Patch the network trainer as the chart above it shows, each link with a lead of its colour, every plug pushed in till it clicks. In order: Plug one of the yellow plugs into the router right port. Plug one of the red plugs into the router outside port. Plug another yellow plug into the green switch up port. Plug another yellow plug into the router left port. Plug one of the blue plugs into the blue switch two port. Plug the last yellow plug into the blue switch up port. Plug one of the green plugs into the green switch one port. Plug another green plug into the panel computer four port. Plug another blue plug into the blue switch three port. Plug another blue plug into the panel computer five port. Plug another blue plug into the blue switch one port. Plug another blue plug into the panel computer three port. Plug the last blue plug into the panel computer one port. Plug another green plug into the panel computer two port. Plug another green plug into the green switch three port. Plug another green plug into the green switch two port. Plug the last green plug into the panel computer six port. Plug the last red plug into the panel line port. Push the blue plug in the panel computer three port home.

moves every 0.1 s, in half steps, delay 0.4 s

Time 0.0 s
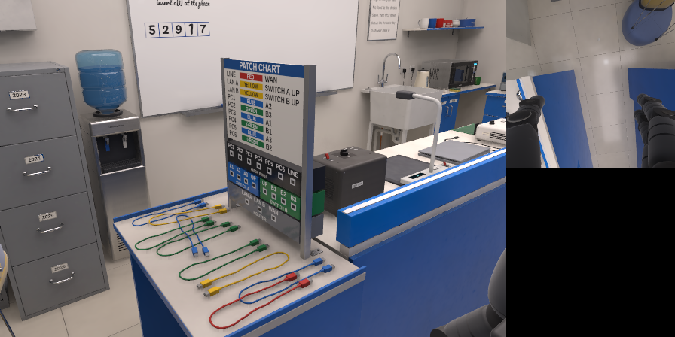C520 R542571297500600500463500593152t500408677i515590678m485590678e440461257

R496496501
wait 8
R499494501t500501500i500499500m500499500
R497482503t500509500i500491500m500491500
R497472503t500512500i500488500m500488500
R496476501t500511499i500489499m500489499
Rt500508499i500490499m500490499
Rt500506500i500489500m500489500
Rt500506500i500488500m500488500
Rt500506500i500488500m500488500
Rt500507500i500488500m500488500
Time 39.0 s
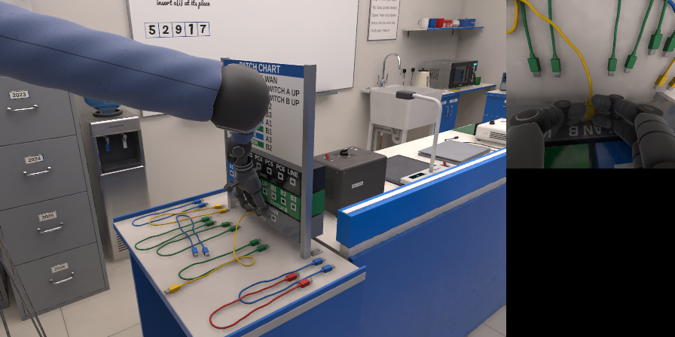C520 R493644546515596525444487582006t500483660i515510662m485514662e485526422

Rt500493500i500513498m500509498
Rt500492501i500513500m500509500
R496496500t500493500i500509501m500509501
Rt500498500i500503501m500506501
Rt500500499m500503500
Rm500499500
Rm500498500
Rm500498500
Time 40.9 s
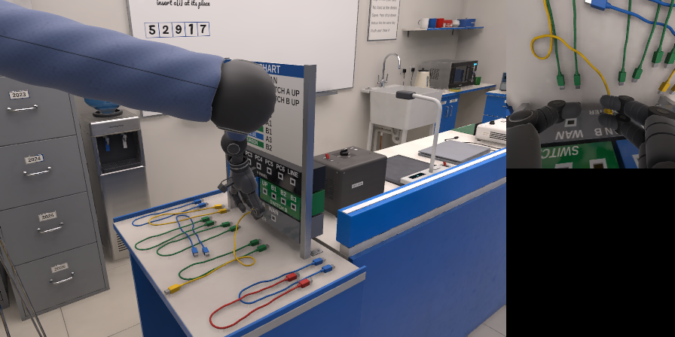C520 R491638529516596522450489586025t500476658i515523660m485523660e487523409

R543508399486536497500e499496462
R542514400487534498500e497500465
R541518407488528497500e496502462
R539522419491522496500e495506464
R532524435495514497500e494508471
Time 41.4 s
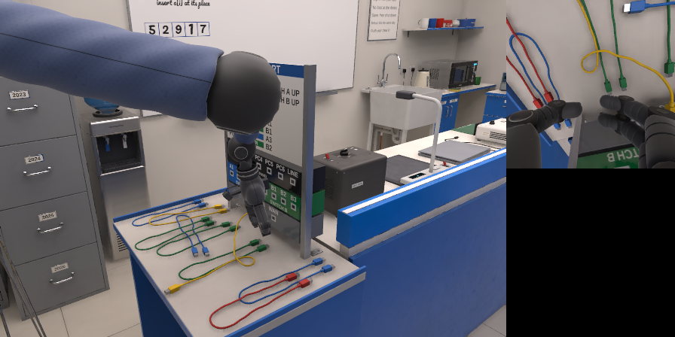C520 R500638501520598506480498598024t500476658i515523660m485523660e488520394

R519524456
R511522472498502499500
R504516487
R499508497
hold
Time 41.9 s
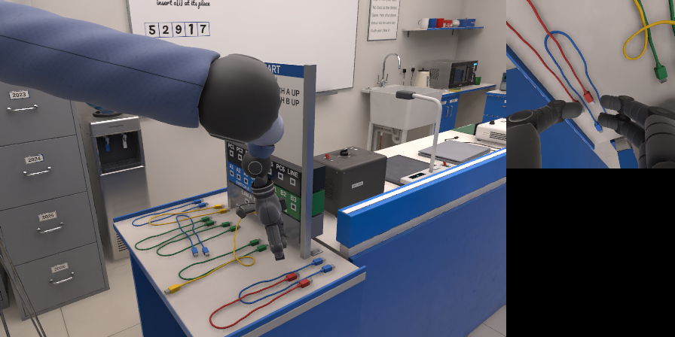C520 R511645479522597495500505600024t500476658i515523660m485523660e487520384

R497498501
hold
hold
hold
R494502499500492500500t500505500i500495499m500495500
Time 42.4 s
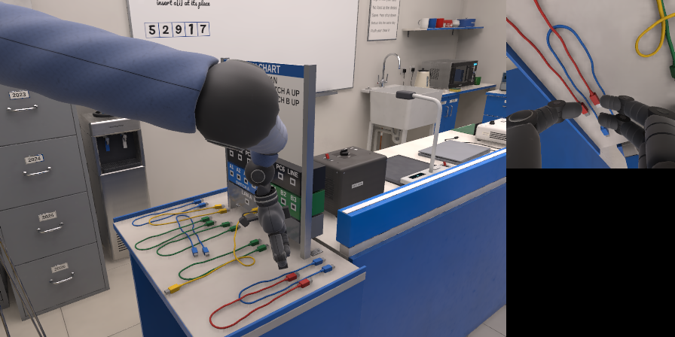C520 R512648477522597494501506600024t500476658i515523660m485523660e486522382

R491506496500484500500
R490510493500476500500i500495500m500495500
R490512493500470500500t500500499i500499499m500499499
R490514493500466500500t500505497i500495498m500496498
R492514494502466501500t500499500i500499500m500499500
R493514496503466499500t500503499i500496499m500496499e496496476
R493514496501466498500t500498502i500501501m500501501
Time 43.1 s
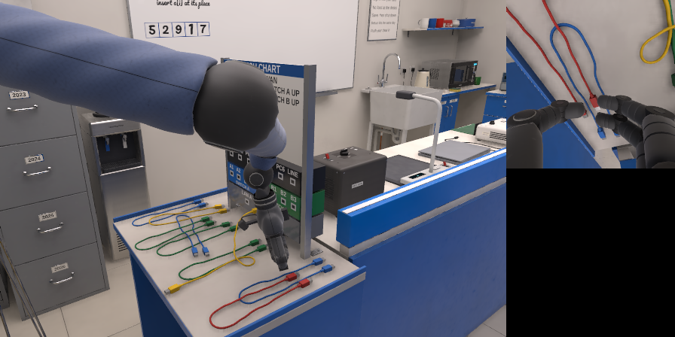C520 R511650476522597497490506599015t500480658i515519660m485518660e486522380

R493520496501470498500t500500501
R493528496501476498500
R495530497500486500500t500500501
R498526499
R497520501
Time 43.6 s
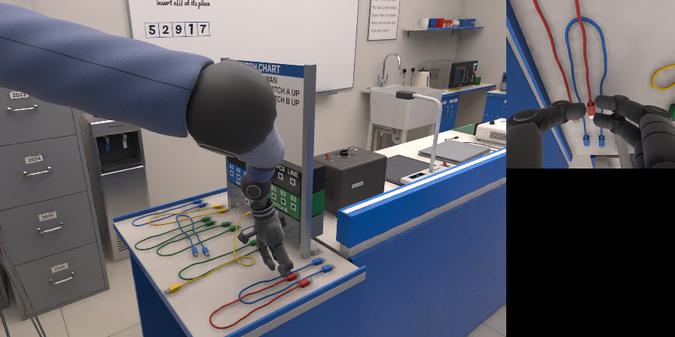C520 R510655475523597504460505591010t500482657i515515659m485515659e485521374

R497514501
R497506501
hold
R498500499501500498500
Ri500501502
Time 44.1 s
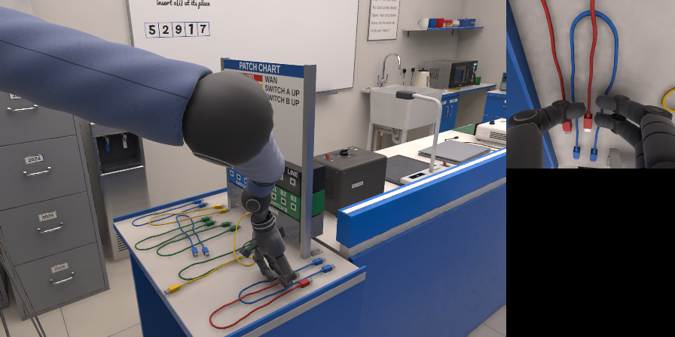C520 R509663474522597507449506586013t500481659i515517660m485517660e484524373

hold
hold
Ri500502502
hold
hold
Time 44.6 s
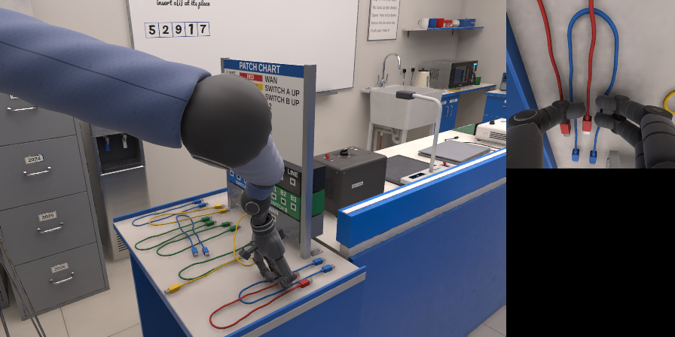C520 R509663474522597507449505586012t500481659i515516659m485517660e484525373

Ri500502503
hold
hold
R497498501500500500500i500503503
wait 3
Rt500495500i500509502m500506501
R500502500498500499500i500511502
R503502504i500511502m500505500
R505500507i500510503
R507502508i500509503
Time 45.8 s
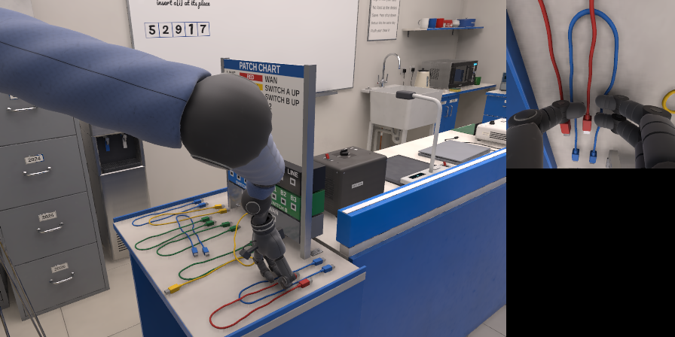C520 R509663474522597508449504586012t500481659i515516660m485517660e484525372

R512502508
R514502509
R516502508499502497500i500505503
R514502507i500504503
R514502507i500503503
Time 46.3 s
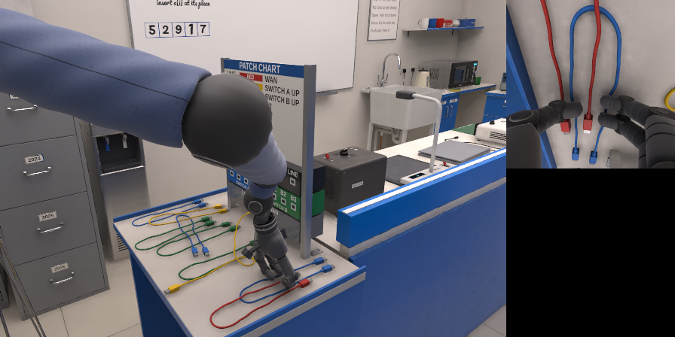C520 R511663475521597507449505586024t500476659i515523659m485523660e484525374

R513504506i500502503
R511504505i500501503
hold
Ri500500503
hold
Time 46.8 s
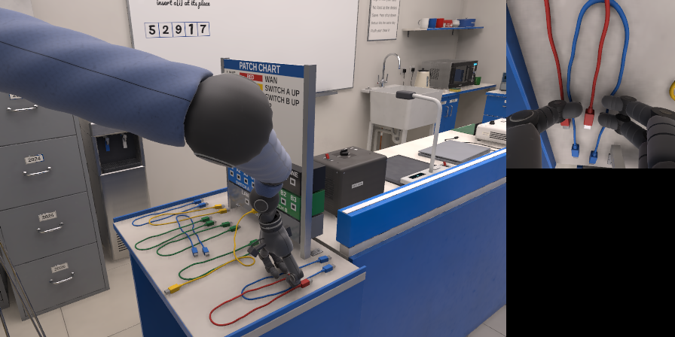C520 R515663477521597507449505586025t500476659i515526660m485523660e484525376

Ri500500503
Ri500500503
Ri500500503
Ri500500502
Ri500500502
Rt500504500i500495501m500496500
R504504502t500505500i500494500m500495500
R507502504i500499500m500495500
R505502503t500503500i500502500m500495500
Rt500503500m500495500
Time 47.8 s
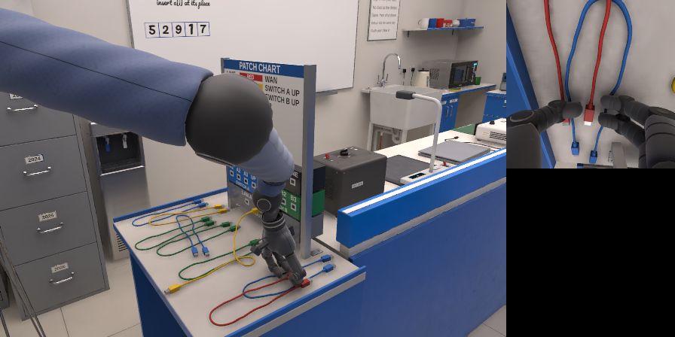C520 R516663478521597508449504586024t500476659i515524661m485523660e484525377

Rt500503500m500495500
Rt500499500i500501502m500499500
Rt500502498i500498501m500497499
Ri500498500m500497498
hold
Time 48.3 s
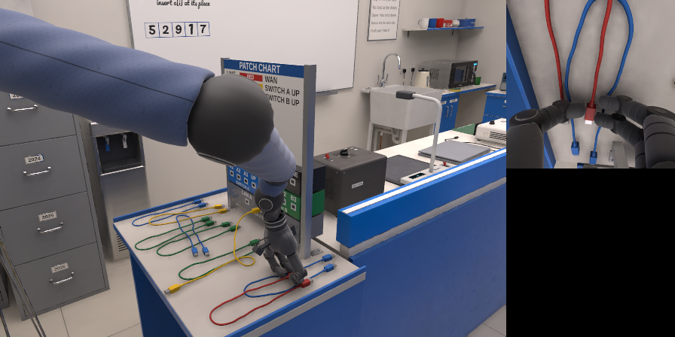C520 R517664479522597507449505586013t500482659i515520659m485516660e485526378

Ri500499500
Rt500503498i500498500
Rm500496498
Rt500504498
Ri500498500m500495498
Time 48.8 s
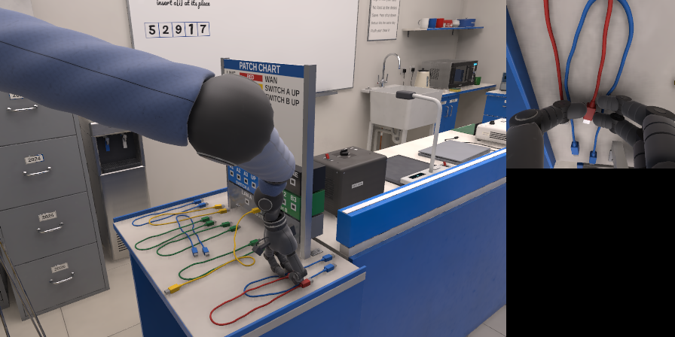C520 R517664479522597507449505586011t500483658i515519658m485514660e485526378

R496502498t500505498
Ri500498500m500494498
Rt500506497i500498500m500494497
hold
Rt500507497i500498500m500492497
